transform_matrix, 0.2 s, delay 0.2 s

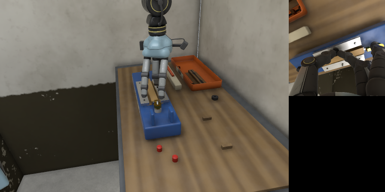R 702 -13 114, 0 0 -100, -87 -49 0, 4, tips 0 -15 174, 30 104 172, 0 12 176, -30 104 172. Camera 197 -488 455, 57 65 -50, 72 -69 -7
matrix: 0.494 -0.869 0.004 0.702 -0.869 -0.494 -0.002 -0.013 0.004 -0.003 -1.000 0.114; gripper: 0.004; thumb: 0.000 -0.015 0.174; index: 0.030 0.104 0.172; middle: 0.000 0.012 0.176; ring: -0.030 0.104 0.172

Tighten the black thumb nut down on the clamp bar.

matrix: -0.063 -0.998 0.004 0.702 -0.998 0.063 -0.005 -0.011 0.005 -0.004 -1.000 0.115; thumb: 0.000 -0.017 0.175; index: 0.030 0.103 0.172; middle: 0.000 0.010 0.176; ring: -0.030 0.102 0.173
